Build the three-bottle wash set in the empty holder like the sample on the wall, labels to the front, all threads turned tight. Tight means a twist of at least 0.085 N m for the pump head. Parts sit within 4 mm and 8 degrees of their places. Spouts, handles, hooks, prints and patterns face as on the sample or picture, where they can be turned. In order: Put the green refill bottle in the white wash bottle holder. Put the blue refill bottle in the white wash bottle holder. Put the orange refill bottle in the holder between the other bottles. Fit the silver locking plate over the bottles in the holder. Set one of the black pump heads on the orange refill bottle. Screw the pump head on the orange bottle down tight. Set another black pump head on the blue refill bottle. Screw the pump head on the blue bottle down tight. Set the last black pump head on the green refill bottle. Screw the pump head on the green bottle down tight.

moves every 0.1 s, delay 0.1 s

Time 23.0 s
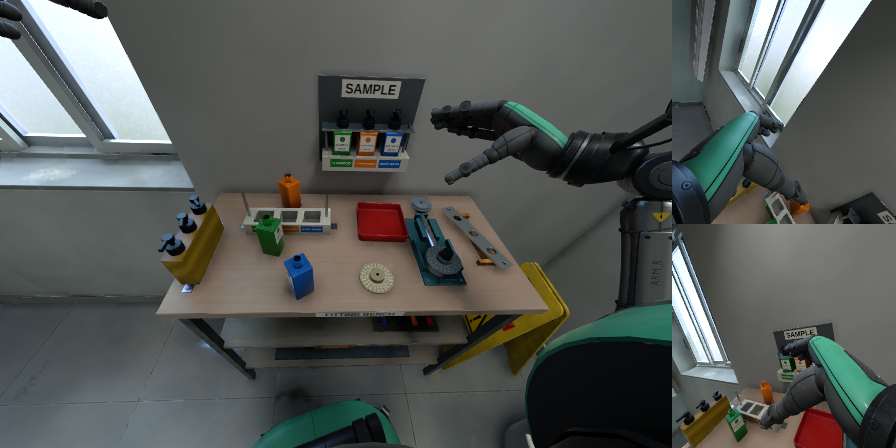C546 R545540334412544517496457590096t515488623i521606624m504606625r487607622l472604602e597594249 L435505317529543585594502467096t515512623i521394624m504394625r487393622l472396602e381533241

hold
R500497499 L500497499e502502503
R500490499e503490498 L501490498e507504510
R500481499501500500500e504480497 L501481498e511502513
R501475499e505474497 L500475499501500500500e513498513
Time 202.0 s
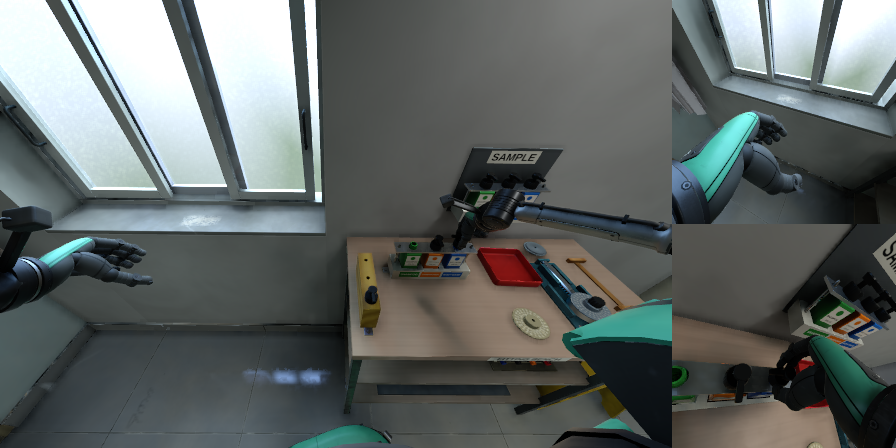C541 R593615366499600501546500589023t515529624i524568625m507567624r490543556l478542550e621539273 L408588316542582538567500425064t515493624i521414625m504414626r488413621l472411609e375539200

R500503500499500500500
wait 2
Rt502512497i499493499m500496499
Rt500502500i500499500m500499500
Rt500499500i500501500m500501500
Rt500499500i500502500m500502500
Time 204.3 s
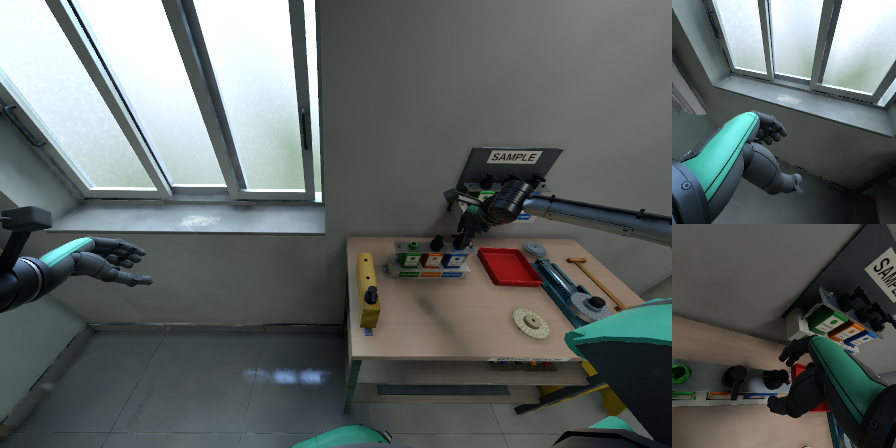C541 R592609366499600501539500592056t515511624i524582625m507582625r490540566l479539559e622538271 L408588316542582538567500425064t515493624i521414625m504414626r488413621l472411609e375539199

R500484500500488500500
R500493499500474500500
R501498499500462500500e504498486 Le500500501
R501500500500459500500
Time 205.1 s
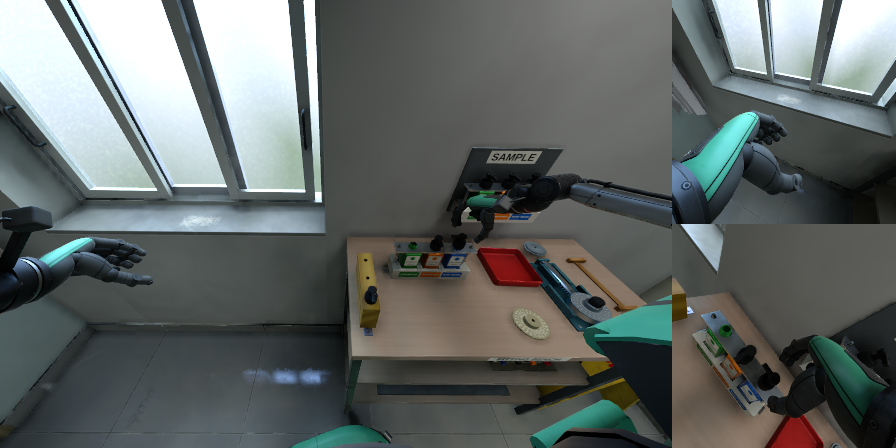C541 R592604367500600501457499590056t515511624i524582625m507582625r490540566l479539560e623536265 L408588316542582538567500425064t515493624i521414625m504414626r488413621l472411609e375539200

R495498500504482503500
R490499500506492505500
R487498499509495507500
R485498499510494509500
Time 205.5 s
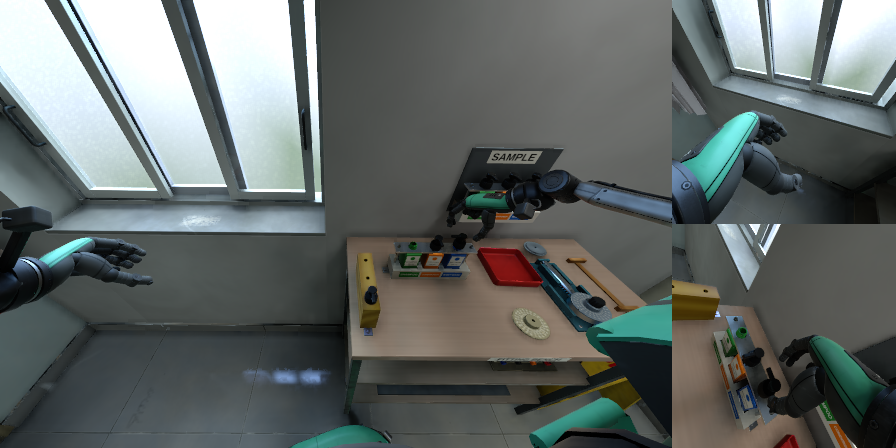C541 R589603367494600508436490577056t515511624i524582625m507582625r490540566l479539560e623537267 L408588316542582538567500425064t515493624i521414625m504414626r488413621l472411609e375539199

R485498500511493510500
R486501501510494509500
R489506501507496507500
R491508504504498504500
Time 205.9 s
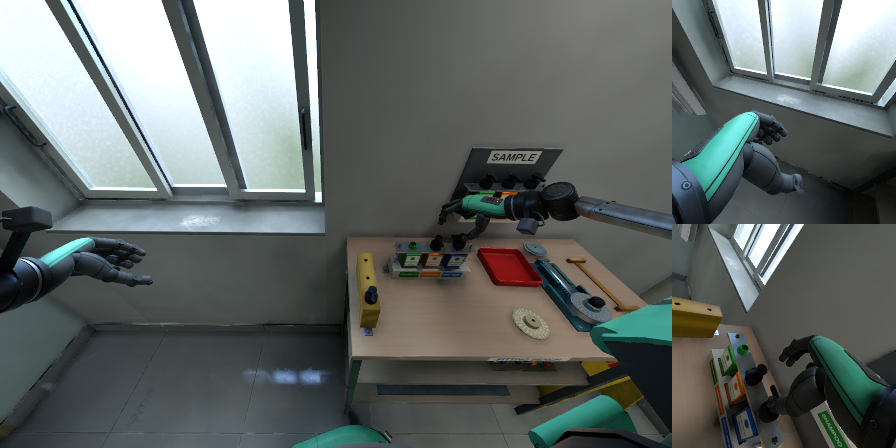C541 R583603368481596521432471568056t515511624i524582625m507582625r490540566l479539560e623537265 L408588316542582538567500425064t515493624i521414625m504414626r488413621l472411609e375539199

R492508509502499502500
R494506515
R497503520
R503501520
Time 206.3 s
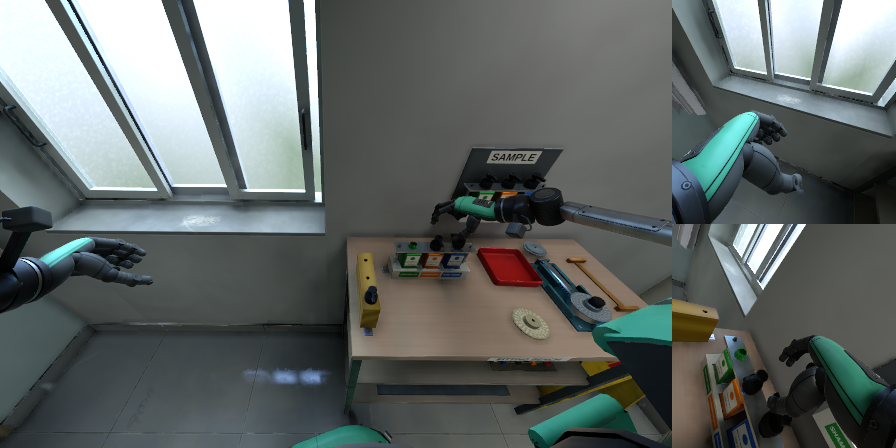C541 R580606372478595523432468566056t515511624i524582625m507582625r490540566l479539560e622539269 L408588316542582538567500426064t515493624i521414625m504414626r488413621l472411609e375539200

R510500518t500501500
R517500513t500501500
R521500507
R522500499
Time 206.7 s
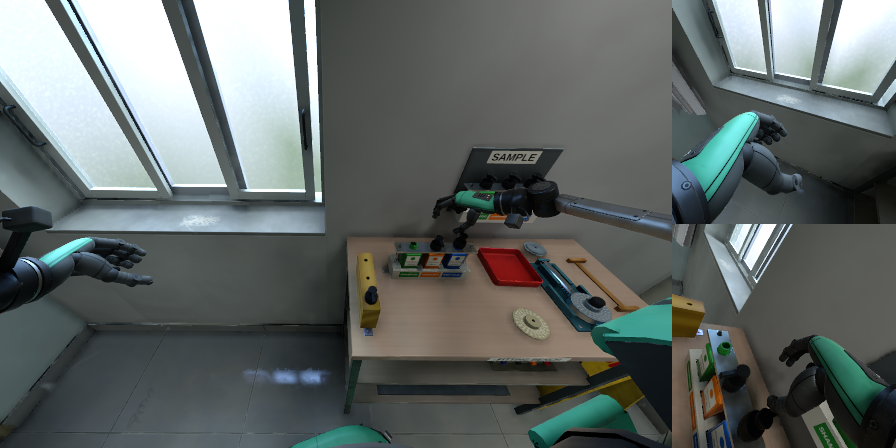C541 R585606379478595523432468566055t516512624i524582625m507582625r490540566l479539560e620540275 L408588316542582538567500425064t515493624i521414625m504414626r488413621l472411609e375539199

R520500492
R516501485
R509501480
R502500478
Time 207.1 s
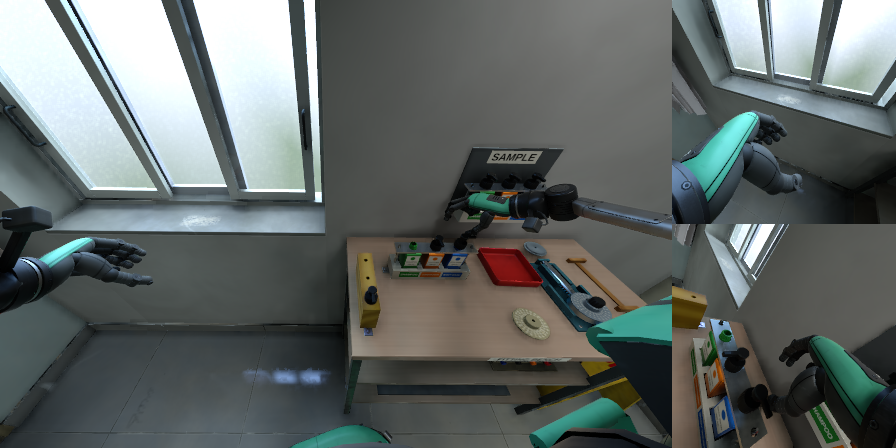C541 R592607375478595524432468566055t515512624i524582625m507582625r490540566l479539560e621540273 L408588316542582538567500425064t515493624i521414625m504414626r488413621l472411609e375539199

R494500479t500498500
R487500483
R482500489
R479500496
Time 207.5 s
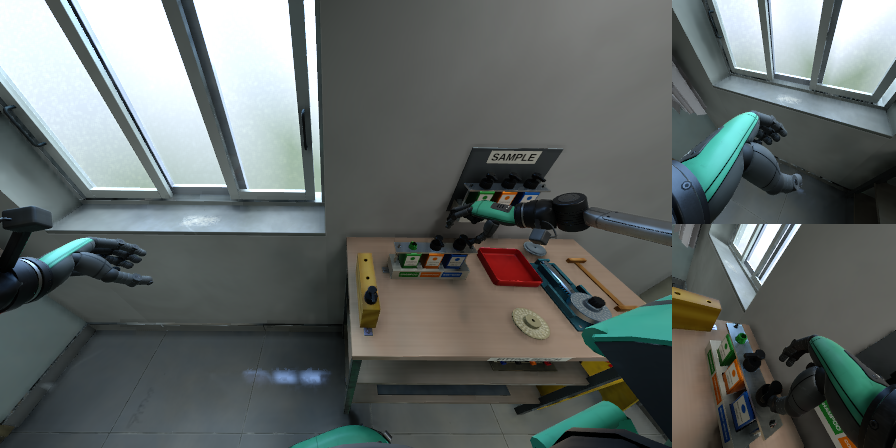C541 R589607367478595524432468566056t514511624i524582625m507582625r490540566l479539560e623537266 L408588316542582538567500425064t515493624i521414625m504414626r488413621l472411609e375539200

R478500503
R481500510
R486500516
R493500520t501501500
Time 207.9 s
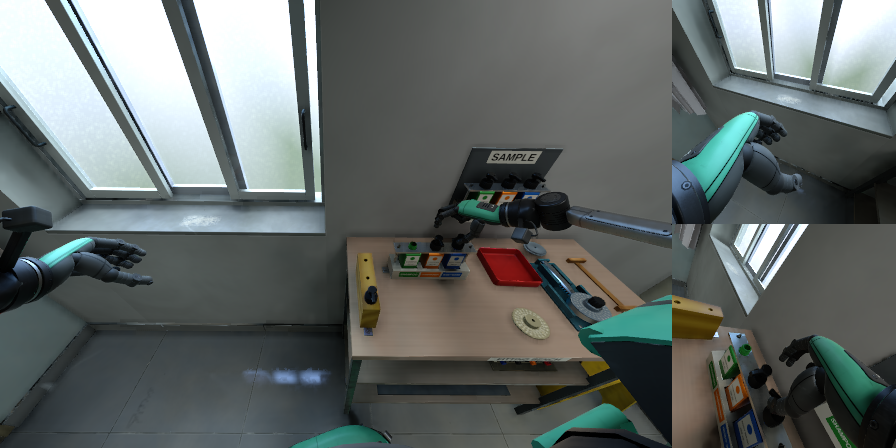C541 R581607369478595523432468566058t514509624i524582625m507582625r490540566l479539560e623538267 L408588316542582538567500425064t515493624i521414625m504414626r488413621l472411609e375539200

R500500522t501502500
R508499520
R515500516t500503500
R520500509
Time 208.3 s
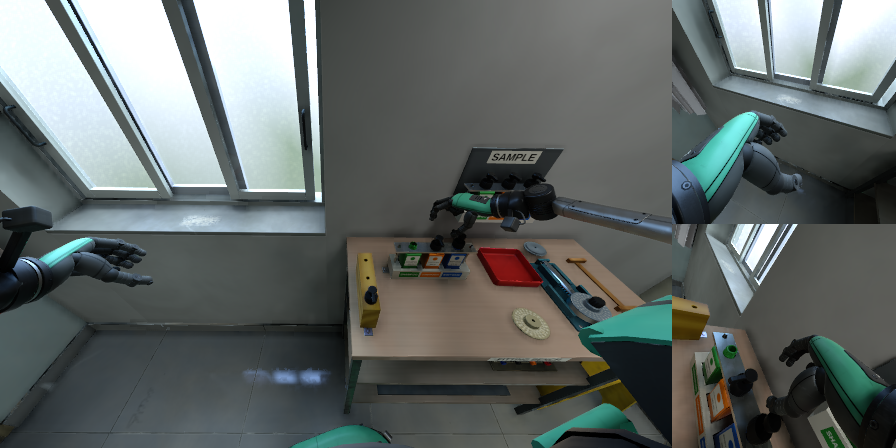C541 R582607377478595523432468566057t516511624i524582625m507582625r490540566l479539560e620540274 L408588316542582538567500425064t515493624i521414625m504414626r488413621l472411609e375539199

R522500502
R521500494
R518501487t498499500
R512501482
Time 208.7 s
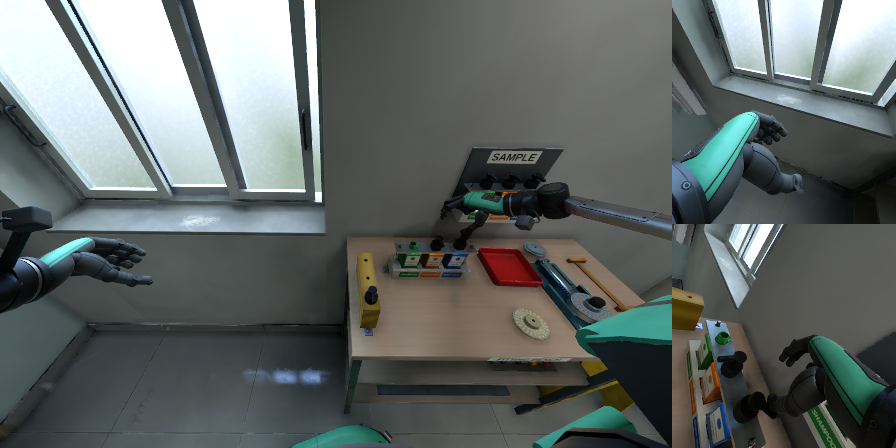C541 R590607377478595523433468566054t516513624i524582625m507582625r490540566l479539560e620540275 L408588316542582538567500425064t515493624i521414625m504414626r488413621l472411609e375539199

R505500479t499498500
R497500479
R489500481t500498500
R483501486t500498500
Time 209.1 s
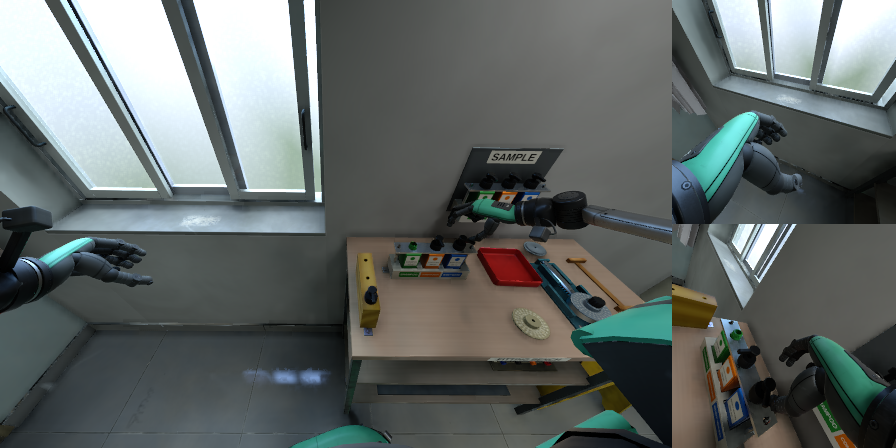C541 R591607369478595524432468566055t514513624i524582625m507582625r490540566l479539560e622538268 L408588316542582538567500425064t515493624i521414625m504414626r488413621l472411609e375539199

R480500492t501498500
R479500500t502498500
R479500508
R483500515t502500500
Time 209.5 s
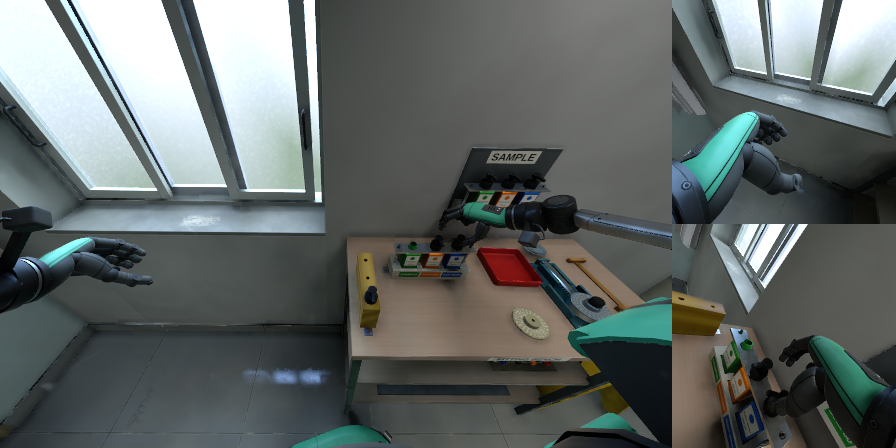C541 R583608367478595523432468566058t514510624i524582625m507582625r490540566l479539560e623537266 L408588316542582538567500425064t515493624i521414625m504414626r488413621l472411609e375539200

R490500519
R498500521t501502500
R505500521
R513500518t500503500
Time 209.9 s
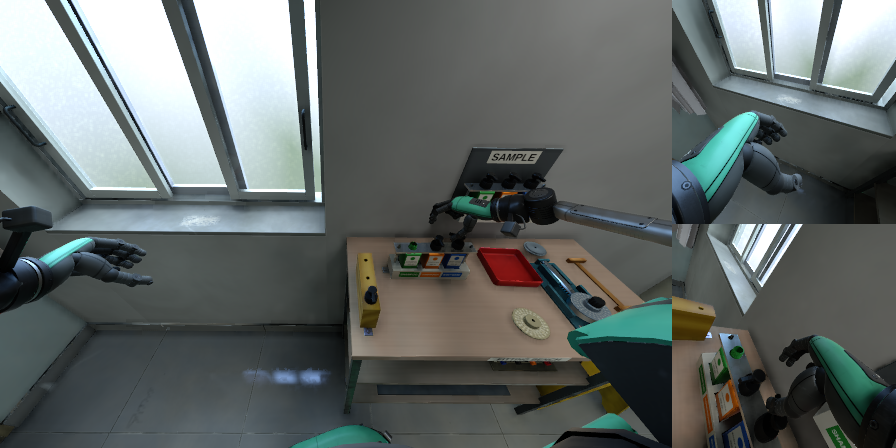C541 R580608375478595523432468566058t516509624i524582625m507582625r490540566l479539560e621539272 L408588316542582538567500425064t515493624i521414625m504414626r488413621l472411609e375539199

R518500512t499503500
R521500505
R522500497t498501500
R520500490t498500500
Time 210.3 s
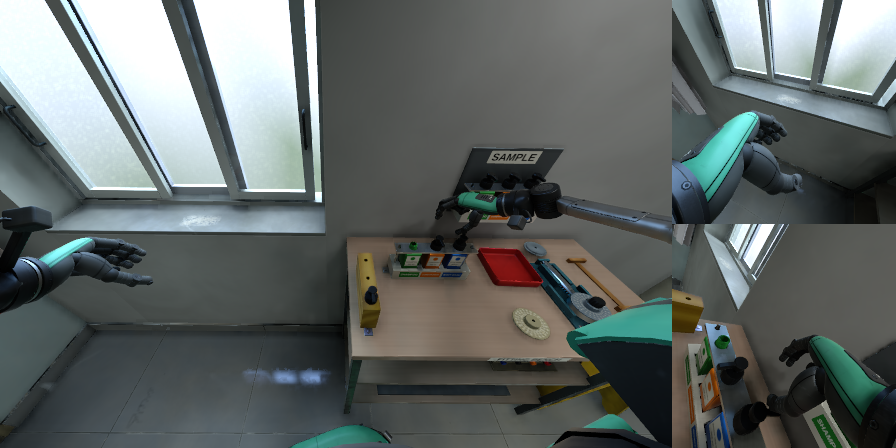C541 R588608379478595523432468566054t516513624i524582625m507582625r490540566l479539560e619541276 L408588316542582538567500425064t515493624i521414625m504414626r488413621l472411609e375539199

R515500484t498499500
R508500482t499498500
R503500484
R500500489t500497500
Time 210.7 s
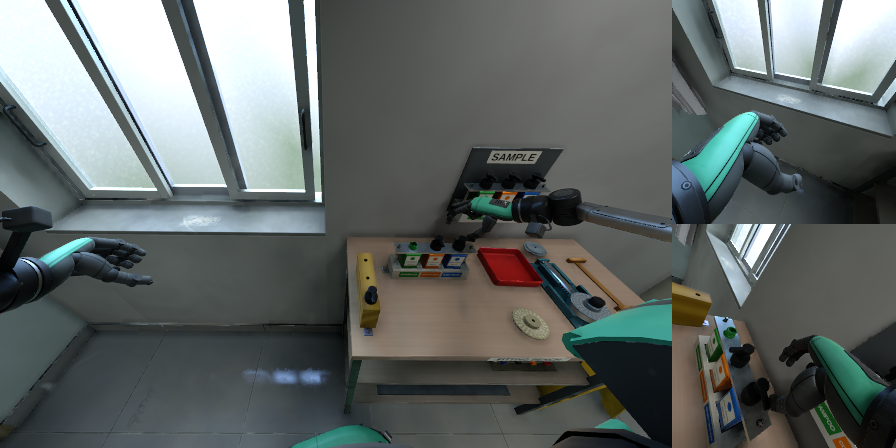C541 R593608373478595524432468566054t514513624i524582625m507582625r490540566l479539560e621539271 L408588316542582538567500425064t515493624i521414625m504414626r488413621l472411609e375539199

R499500495
hold
Rt501498500
hold
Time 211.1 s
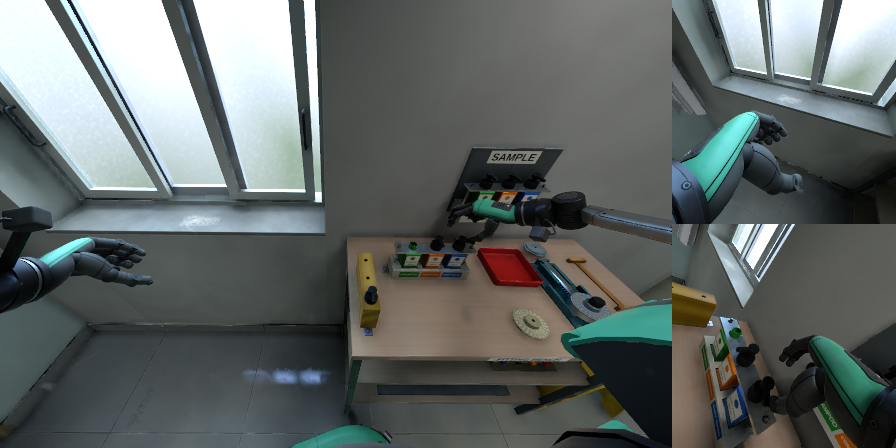C541 R593608371478595524432468566056t514511624i524582625m507582625r490540566l479539560e622538269 L408588316542582538567500425064t515493624i521414625m504414626r488413621l472411609e375539199

R498500497
R496500493
R497496493t501499500
R500490498
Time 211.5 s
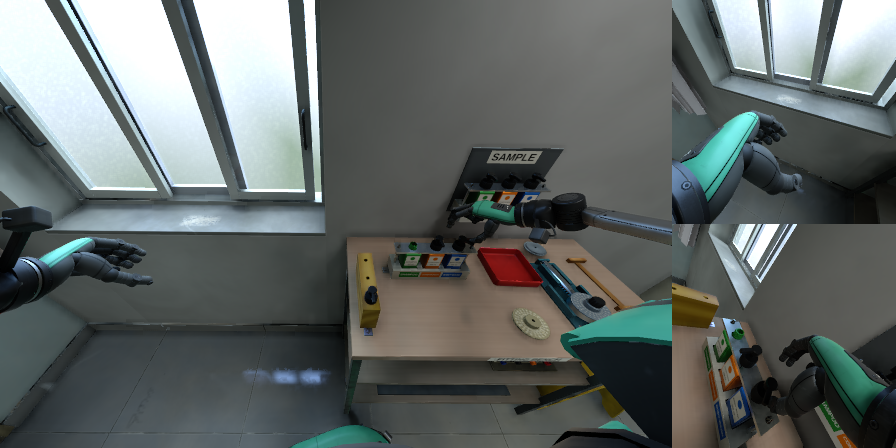C541 R592608369478595523432468566057t514511624i524582625m507582625r490540566l479539560e622537268 L408588316542582538567500425064t515493624i521414625m504414626r488413621l472411609e375539199

R502487502498501498500t501500500
R501490501495503495500
R499495499492505493500t500501500
R498498497490506491500
